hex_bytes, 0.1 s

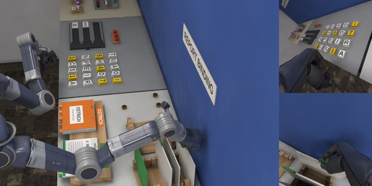R 174 1108 1213, -8 94 34, 97 0 24, 1, tips 15 37 125, 24 53 126, 6 53 126, -10 40 66, -22 39 59. L -453 1137 1808, 0 100 0, -45 0 -89, 17, tips 17 -24 106, 17 -70 107, 6 -44 74, -10 -40 66, -22 -40 59. Base. Camera 2135, 0 58 81, 100 0 0

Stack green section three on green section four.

8068007FC800800800FE680C8497D87F77DF7F37FA7DA7EF800800800800800800800800800800800800D21800800800800800800800800800800800800800800800800800800
